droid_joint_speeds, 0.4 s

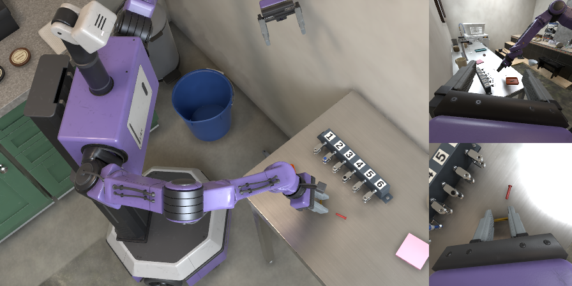R joints 117 19 33 92 64 37 77, 645 -156 884, 57 0 -82, 0 -100 -1, 31. L joints 149 75 23 102 32 -65 86, 518 250 1148, 28 -96 -7, -95 -26 -18, 94. Torso joints 751. Camera 652 -820 2558, -18 44 -88, 98 12 -14

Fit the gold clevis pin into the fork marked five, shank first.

[-0.09, -0.08, 0.01, -0.08, -0.03, 0.15, 0.19, 0.69, 0.00, 0.00, 0.00, 0.00, 0.00, 0.00, 0.00, 0.00, 0.000]
